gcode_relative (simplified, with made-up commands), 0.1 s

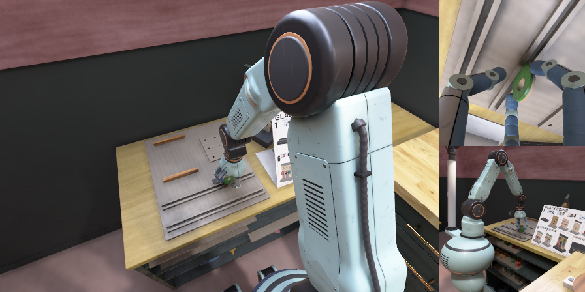R 384 -10 60, 0 0 -100, 100 0 0, 42, tips 0 -17 147, 30 17 148, -30 17 148. Base. Camera 45 180 697, 61 -25 -75, -38 -92 0

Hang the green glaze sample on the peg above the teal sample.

G91 G1 X0.0 Y0.0 Z0.0 A0.0 B0.0 C0.0 S24.1
M100 (index) -1.1 -0.5 -0.1
M100 (middle) 1.4 -0.3 -0.1
